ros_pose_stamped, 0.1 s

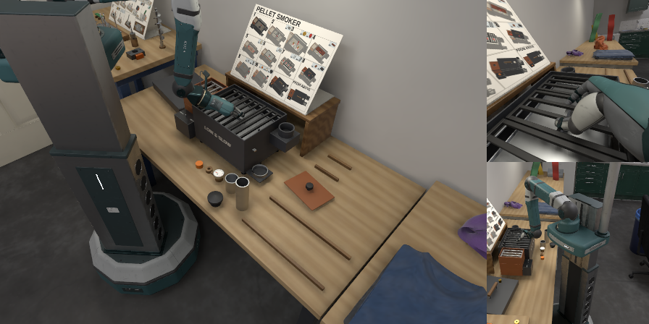R 107 -493 916, 53 -49 -69, -67 -74 1, 18, tips 16 26 124, 15 71 125, 6 45 62. Base. Camera -914 -563 1658, 71 3 -70, 5 -100 1
pose: {position: {x: 0.1071, y: -0.4935, z: 0.9162}, orientation: {x: 0.859, y: -0.328, z: 0.363, w: 0.147}}
gripper: {position: 0.0176}
thumb: {thumb_x: 0.0156, thumb_y: 0.0256, thumb_z: 0.1243}
index: {index_x: 0.0154, index_y: 0.0711, index_z: 0.1253}
middle: {middle_x: 0.0063, middle_y: 0.0454, middle_z: 0.0623}
base: {forward: 0.0000, left: 0.0000, turn_left: 0.000}

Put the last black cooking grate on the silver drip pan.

pose: {position: {x: 0.1071, y: -0.4940, z: 0.9155}, orientation: {x: 0.859, y: -0.328, z: 0.363, w: 0.147}}
gripper: {position: 0.0032}
thumb: {thumb_x: 0.0168, thumb_y: 0.0356, thumb_z: 0.1223}
index: {index_x: 0.0165, index_y: 0.0611, index_z: 0.1233}
base: {forward: 0.0002, left: 0.0000, turn_left: 0.000}
